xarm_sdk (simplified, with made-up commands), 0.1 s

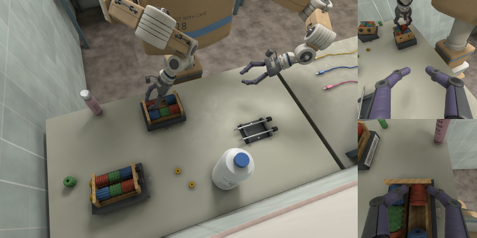R 274 -256 93, 10 -62 -78, -99 1 -14, 41, tips 0 -29 146, 0 28 147. L 318 173 160, -24 -80 -55, -94 33 -8, 32, tips 0 26 145, 0 -23 146. Base. Camera 766 -277 882, -42 14 -90, 32 95 0
right.set_servo_cartesian([273.9, -255.8, 92.6, -170.1, -37.9, -96.4])
right.set_gripper_position(279)
right.move_thumb(0.0, -29.5, 145.8)
right.move_index(0.0, 28.5, 146.9)
left.set_servo_cartesian([318.4, 172.8, 160.1, -171.8, -56.2, -116.4])
left.set_gripper_position(214)
left.move_thumb(0.0, 25.7, 145.4)
left.move_index(0.0, -22.7, 145.6)
base.move(0.0, 0.0, 0.0)

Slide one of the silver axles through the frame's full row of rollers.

right.set_servo_cartesian([278.7, -267.4, 116.6, -168.6, -36.3, -100.4])
right.set_gripper_position(364)
right.move_thumb(0.0, -36.5, 145.8)
right.move_index(0.0, 36.4, 146.9)
left.set_servo_cartesian([335.3, 180.4, 159.3, -160.7, -52.5, -134.0])
left.set_gripper_position(201)
left.move_thumb(0.0, 25.7, 146.4)
left.move_index(0.0, -25.7, 146.6)
